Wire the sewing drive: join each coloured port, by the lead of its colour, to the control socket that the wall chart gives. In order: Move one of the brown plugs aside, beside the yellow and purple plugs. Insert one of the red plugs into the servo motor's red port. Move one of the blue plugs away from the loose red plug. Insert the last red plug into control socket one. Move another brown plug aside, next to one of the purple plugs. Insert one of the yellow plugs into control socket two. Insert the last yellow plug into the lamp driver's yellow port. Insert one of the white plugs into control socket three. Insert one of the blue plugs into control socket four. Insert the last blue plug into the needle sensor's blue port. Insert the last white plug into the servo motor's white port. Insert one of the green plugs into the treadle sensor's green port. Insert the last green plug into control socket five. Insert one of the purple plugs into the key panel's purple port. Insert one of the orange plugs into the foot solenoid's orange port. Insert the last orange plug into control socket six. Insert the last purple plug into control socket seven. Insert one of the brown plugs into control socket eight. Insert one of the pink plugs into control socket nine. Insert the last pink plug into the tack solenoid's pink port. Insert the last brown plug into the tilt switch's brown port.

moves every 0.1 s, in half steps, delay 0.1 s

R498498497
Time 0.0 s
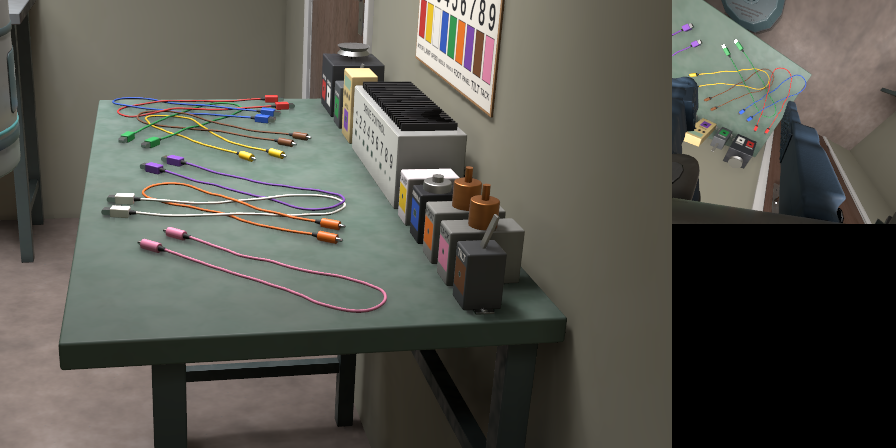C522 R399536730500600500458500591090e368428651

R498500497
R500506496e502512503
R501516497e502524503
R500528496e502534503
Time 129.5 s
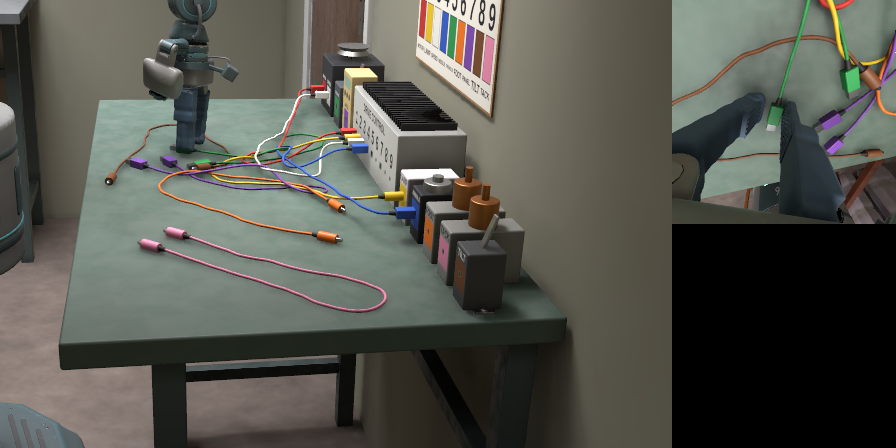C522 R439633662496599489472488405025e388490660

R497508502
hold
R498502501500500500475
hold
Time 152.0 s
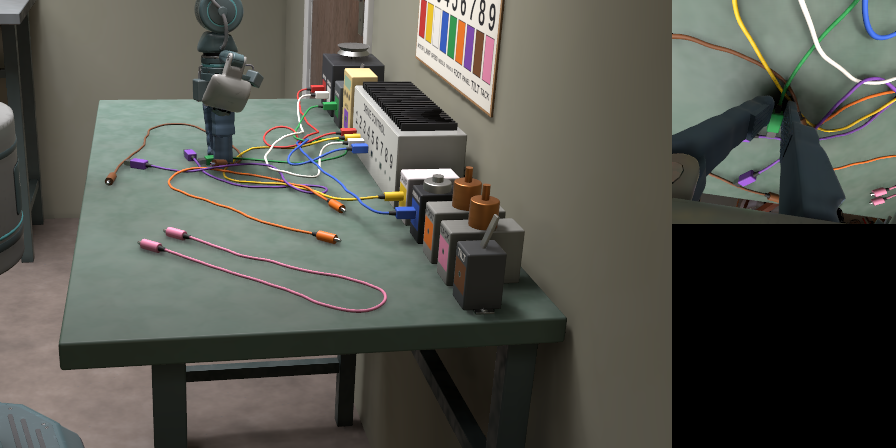C522 R456633648503599488540488409014e395494653

hold
R499492503
R499476503500498500500
R500450500500496500500
R501430497500492500500
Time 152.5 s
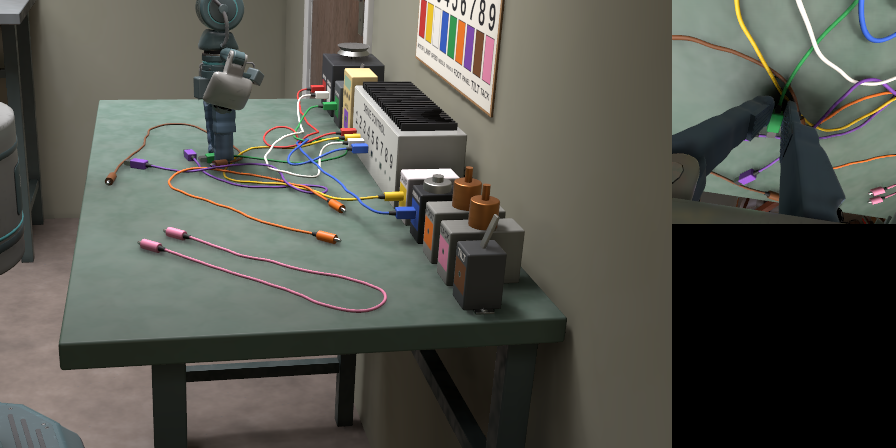C522 R457631649503599488541488410014e392492653

R509436496500476500500
R521456496498458501500
R533476493498440501500
R538486492500430500500
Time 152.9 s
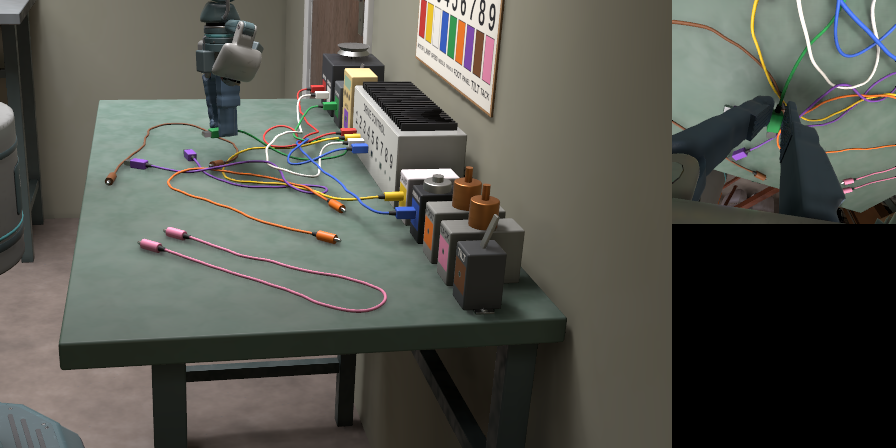C522 R460619648505599489560488421014e388489652

R538492489499424498500
R538494489499424498500
R540494491499424498500
R542492492499424498500
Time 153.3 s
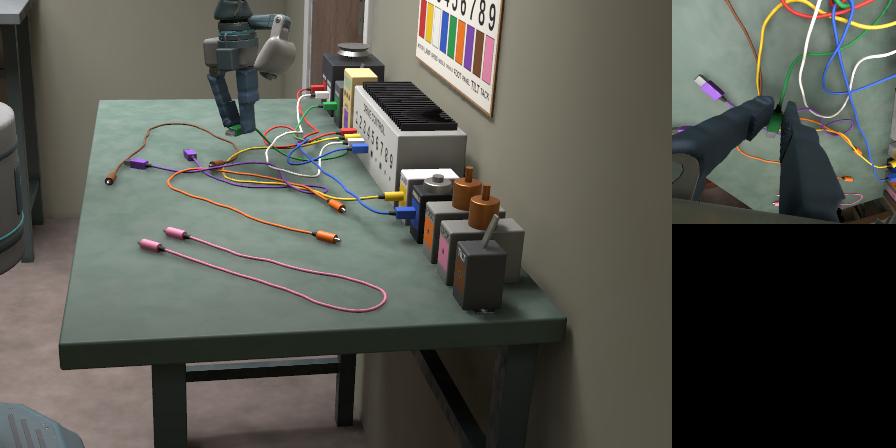C522 R469618646510599493592488464014e391491650

R540492491500424500500
R538492492500424500500
R538492492501424497500
R538492492501424497500
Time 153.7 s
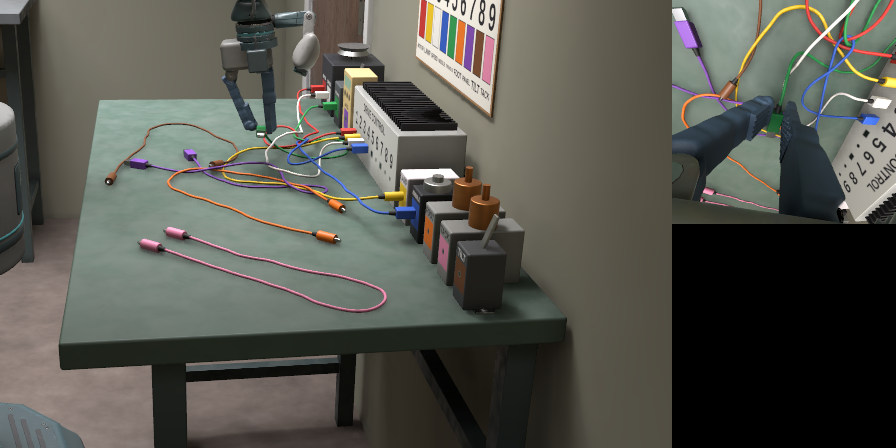C522 R478617644512599499598488518014e395494647

R538492492499424498500
R540494491499424498500
R537494491500424500500
R537492491500422500500
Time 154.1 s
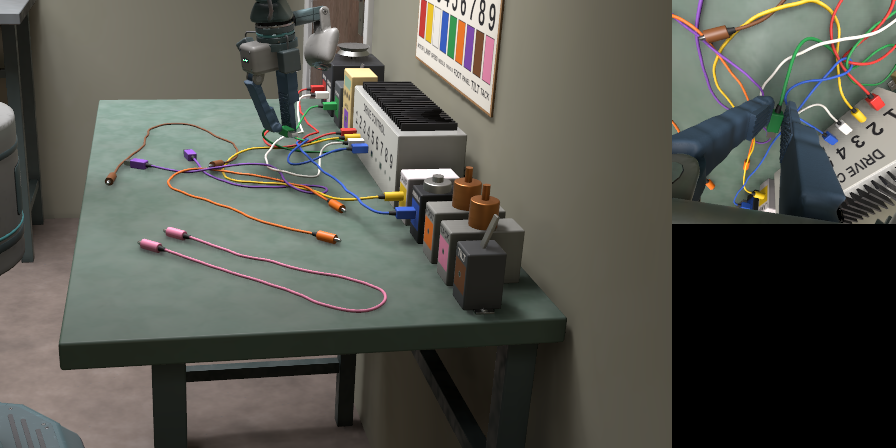C522 R486616642512599506574487566014e400499644

R537492491499422498500
R537494491499424498500
R537494491499424498500
R538496492499428498500
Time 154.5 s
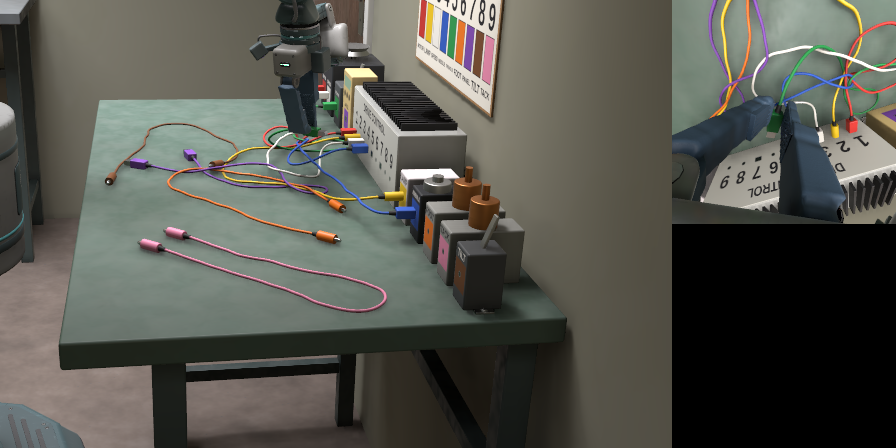C522 R495615640507599511527488595014e407507641

R538508497500440500500
R540524500500454500500
R538538504499474498500
R532542505499490498500
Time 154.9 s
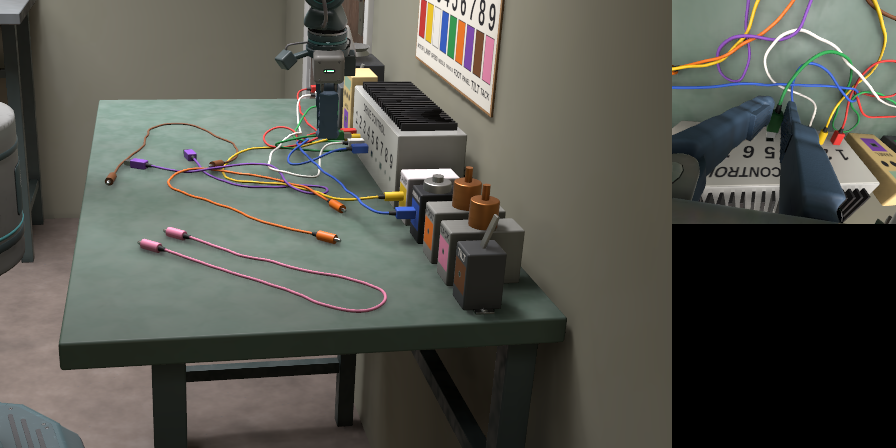C522 R503619639502599513488488598014e416518641

R519530507
R510516505
hold
hold
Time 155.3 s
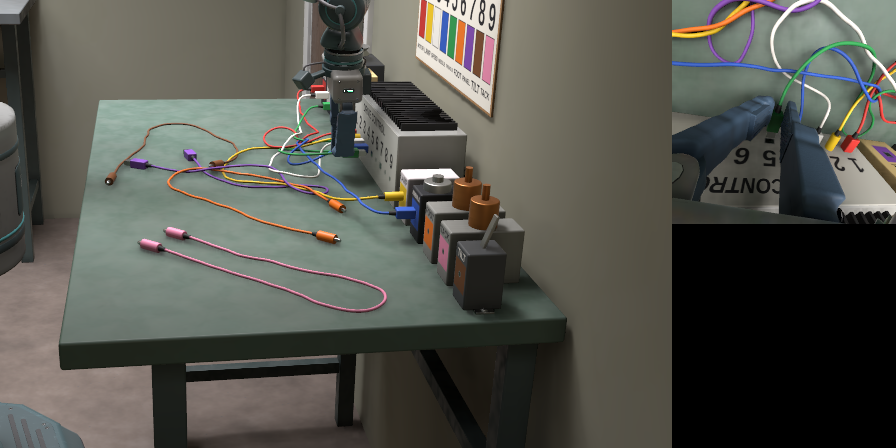C522 R508625640502599512486488598014e419523641

hold
R496498500500498500500
hold
hold
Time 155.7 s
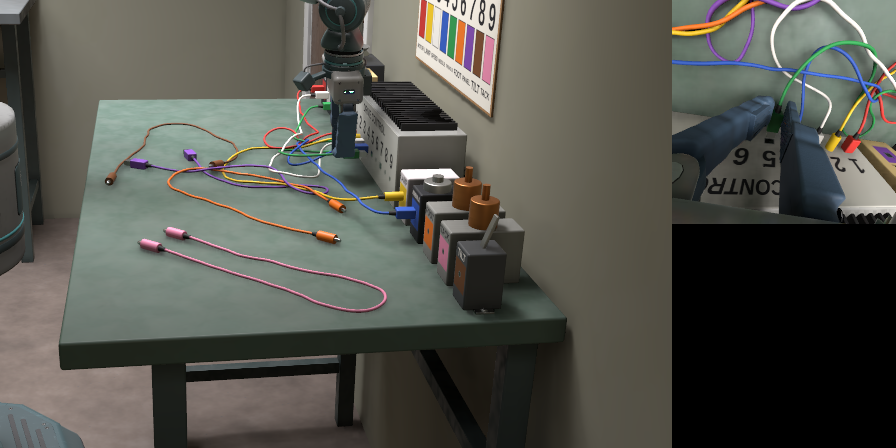C522 R508625640502599512485488598014e419523641

R498496501
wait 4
R500496500503496501500
R503496501504492502500
R506498501
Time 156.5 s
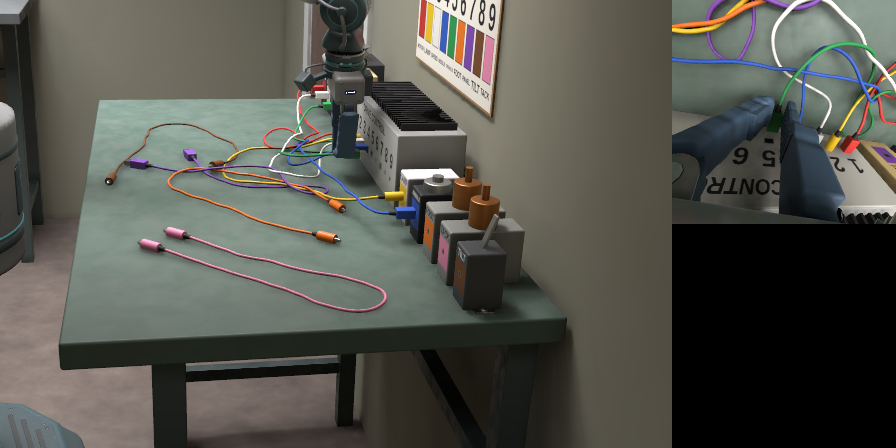C522 R508625640501599514482486597014e420525640

R505498504
R508498505
R508496505
R509496503
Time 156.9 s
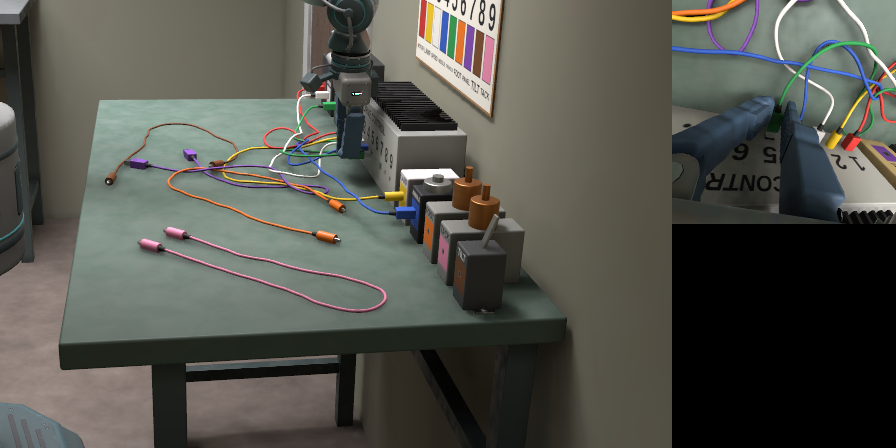C522 R510625640500599514482486597014e421528641

R509496503
hold
hold
hold
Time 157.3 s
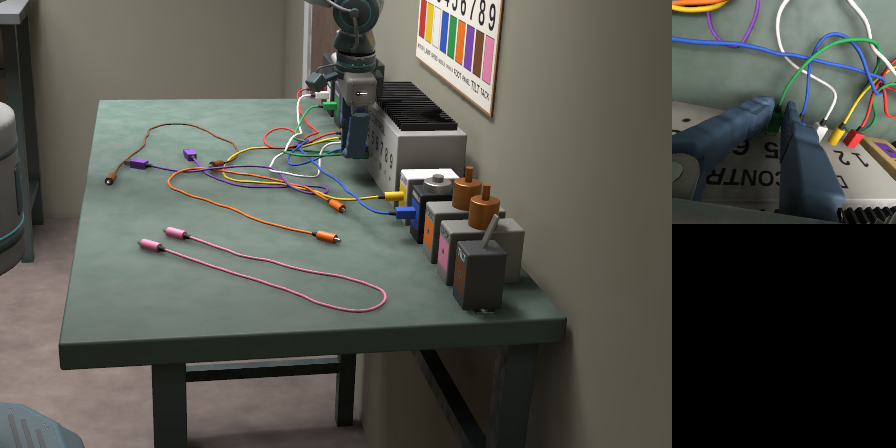C522 R512625641500599514482486597014e422529641

hold
hold
R501498502502500499510
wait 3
R497498502498498501500
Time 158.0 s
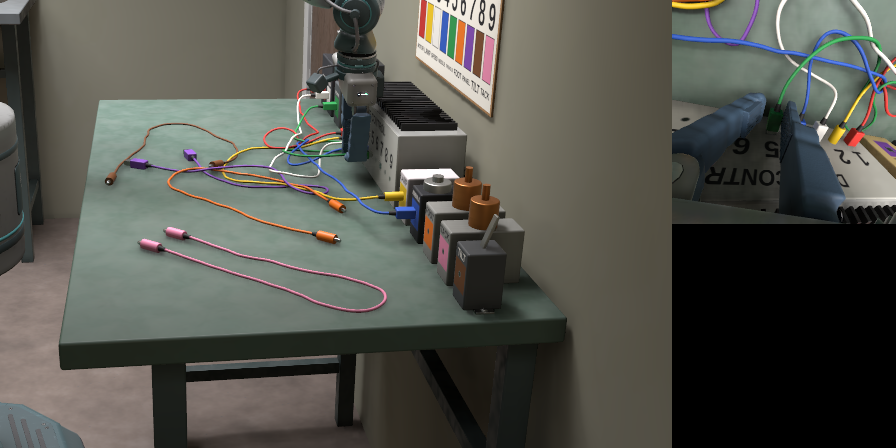C522 R512626641500599515482485597024e422530641

R499502503498498504500
R502504503498498504500
R501504502
hold
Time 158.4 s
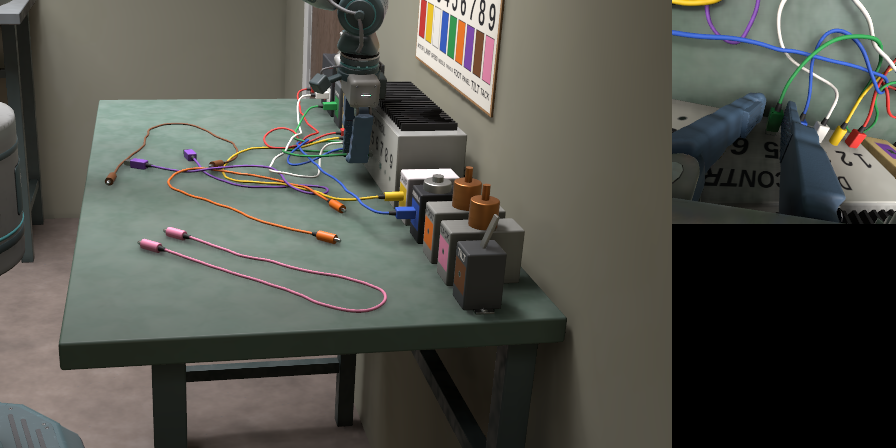C522 R513627641498599514481486597024e424533641

R498498501500500500476
hold
hold
hold
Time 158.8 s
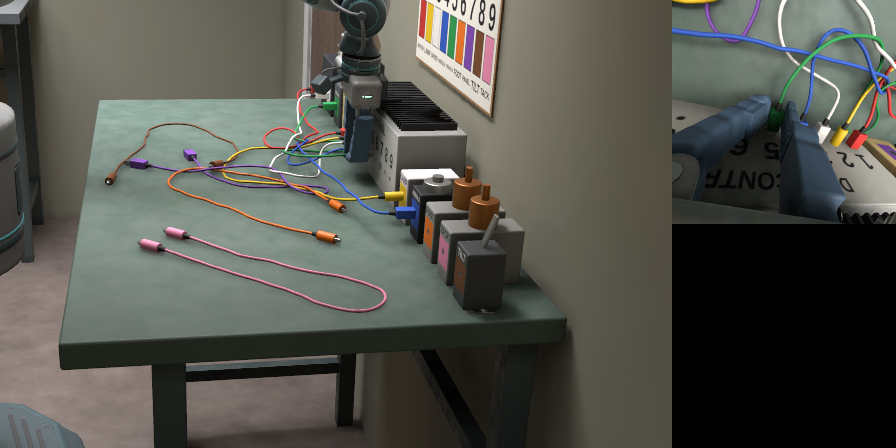C522 R513627641497599514481486597016e424534641

hold
hold
R502496503
R508494505500500500500
R513494506
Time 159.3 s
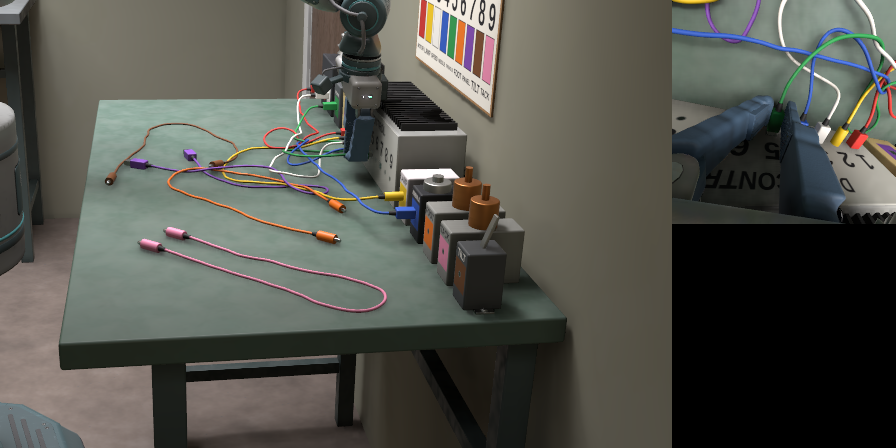C522 R513627641497599513481486597015e424535641

R516494506
R520494506
R519494507
hold
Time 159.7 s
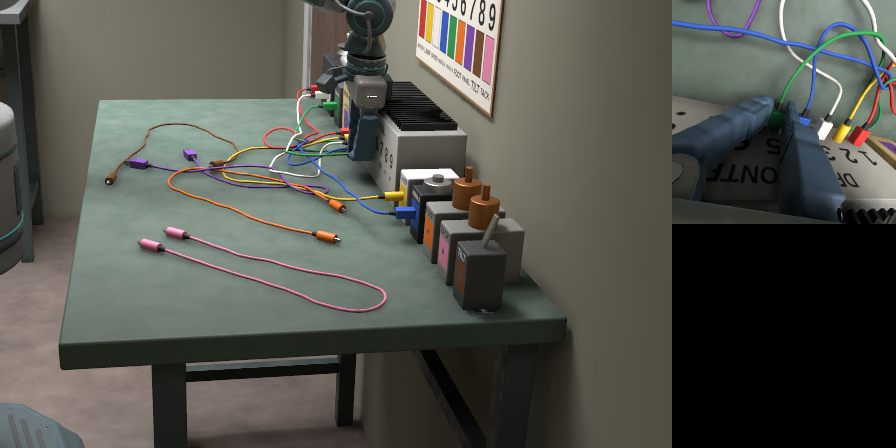C522 R514627641495599513482486597015e426539641

hold
R505496504
R497498502
R494496502
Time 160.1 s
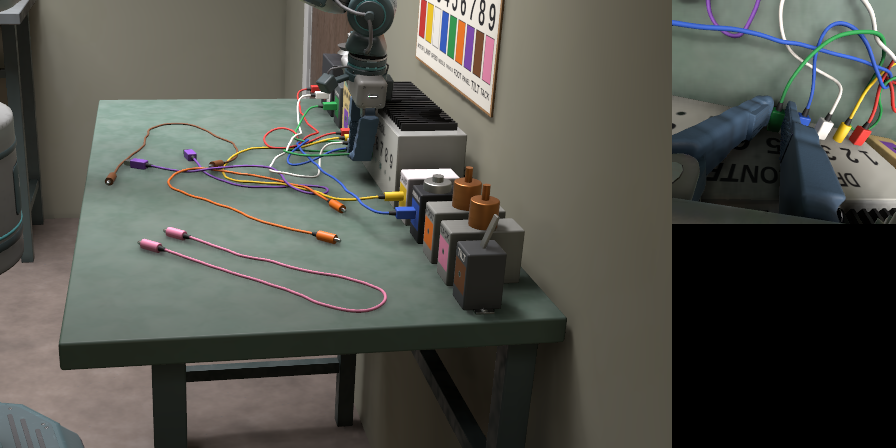C522 R514627641496599513482486597015e425537641

hold
hold
R495496503502500499510
R495496503500500500509
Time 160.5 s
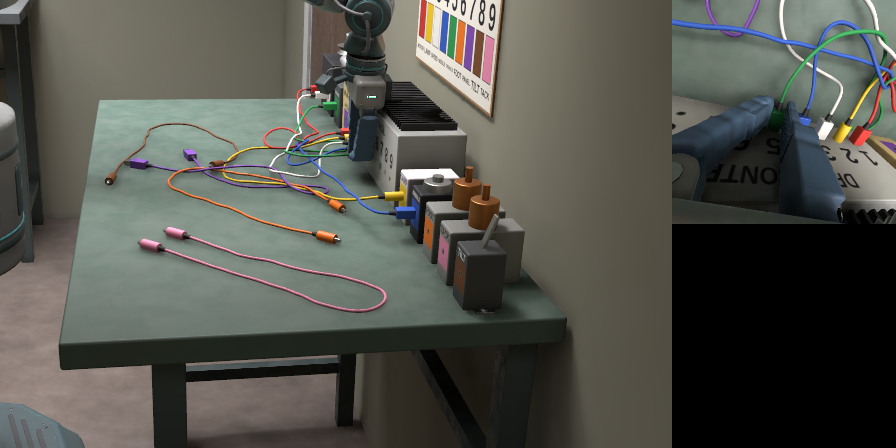C522 R514627641497599513482486597015e425536641

hold
hold
R494494502
R491486501
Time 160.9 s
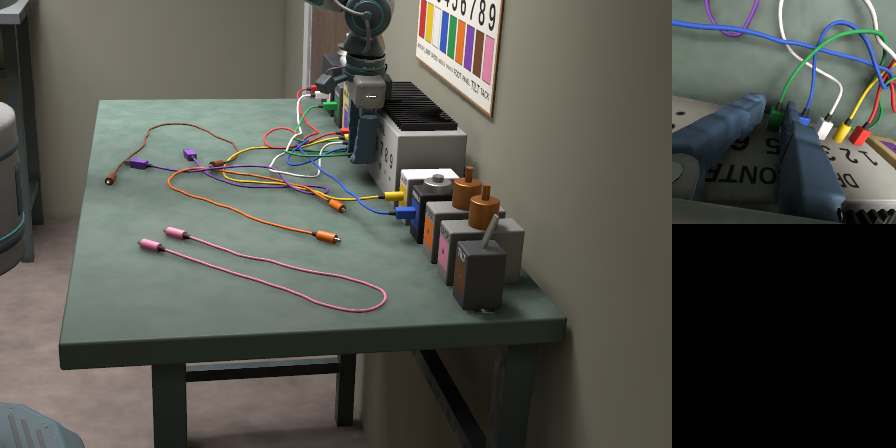C522 R514627641497599513482486597024e425535641

R489472502
R484456501
R473446499502498499500
R452450495502490499500
